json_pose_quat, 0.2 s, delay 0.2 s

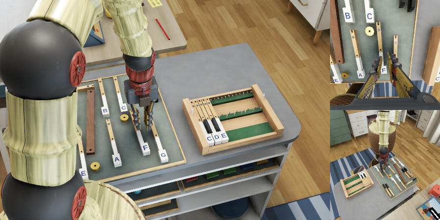R 516 -117 794, 0 0 -100, 29 -96 -1, 17. Base. Camera -278 -196 1754, 66 1 -75, 2 -100 1
{"arm": {"position": [0.516, -0.117, 0.794], "rotation": [0.002, -0.989, -0.146, 0.001], "gripper": 0.017}, "base": [0.000, 0.000, 0.000]}

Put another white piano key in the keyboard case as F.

{"arm": {"position": [0.545, -0.095, 0.811], "rotation": [0.002, -0.988, -0.154, 0.000]}}
